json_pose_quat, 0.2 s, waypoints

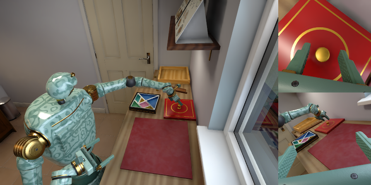R 398 -103 258, 40 91 -7, 89 -41 -20, 110. L 661 602 83, 47 33 -82, 59 -81 1, 52. Base. Camera 778 -472 903, -34 76 -56, 93 36 -7
{"right": {"position": [0.398, -0.103, 0.258], "rotation": [0.429, -0.650, -0.336, -0.530], "gripper": 0.110}, "left": {"position": [0.661, 0.602, 0.083], "rotation": [0.090, -0.907, -0.295, -0.287], "gripper": 0.052}, "base": [0.000, 0.000, 0.000]}

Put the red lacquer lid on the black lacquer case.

{"right": {"position": [0.398, -0.102, 0.258]}, "left": {"position": [0.661, 0.602, 0.066]}}
